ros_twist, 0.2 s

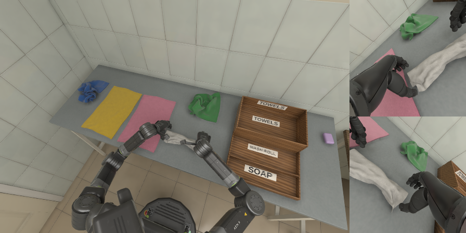R 551 -100 51, 1 7 -100, 99 11 1, 63, tips 15 9 124, 21 87 125, 4 88 125, -13 87 122, -27 85 110. L 553 118 52, 0 -6 -100, -99 12 -1, 75, tips 15 -2 125, 21 -92 125, 4 -92 125, -13 -92 122, -27 -90 109. Base. Camera 140 -170 1010, 48 24 -84, 35 -94 -7

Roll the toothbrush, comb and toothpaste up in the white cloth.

right_twist: {linear: {x: -0.002, y: 0.015, z: -0.053}, angular: {x: 0.13, y: 0.02, z: -0.15}}
right_gripper: {position: 0.063}
right_thumb: {thumb_x: 0.003, thumb_y: 0.001, thumb_z: 0.000}
right_index: {index_x: 0.000, index_y: -0.005, index_z: 0.000}
right_middle: {middle_x: 0.000, middle_y: -0.006, middle_z: 0.000}
right_ring: {ring_x: 0.000, ring_y: -0.012, ring_z: 0.000}
right_little: {little_x: 0.004, little_y: -0.017, little_z: 0.008}
left_twist: {linear: {x: 0.009, y: -0.014, z: -0.059}, angular: {x: -0.14, y: 0.02, z: 0.18}}
left_gripper: {position: 0.071}
left_thumb: {thumb_x: 0.001, thumb_y: -0.030, thumb_z: 0.000}
left_index: {index_x: 0.000, index_y: 0.012, index_z: 0.000}
left_middle: {middle_x: 0.000, middle_y: 0.009, middle_z: 0.000}
left_ring: {ring_x: 0.000, ring_y: 0.000, ring_z: 0.000}
left_little: {little_x: 0.000, little_y: 0.000, little_z: 0.000}
cmd_vel: {linear: {x: 0.000, y: 0.000}, angular: {z: 0.00}}
